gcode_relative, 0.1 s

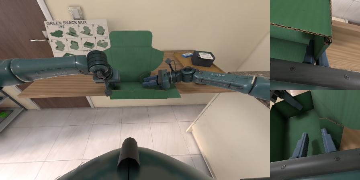R 526 -82 936, 21 92 -34, 97 -23 -1, 32. L 515 100 936, 52 -2 -86, 3 100 0, 6. Base. Camera 111 -4 1261, 73 -3 -68, -5 -100 0

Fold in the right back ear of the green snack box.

T1 G91 G1 X2.3 Y1.9 Z-0.1 A0.0 B-0.1 C-0.4 S31.5
T2 G91 G1 X0.0 Y0.0 Z0.0 A0.0 B0.0 C0.0 S0.0
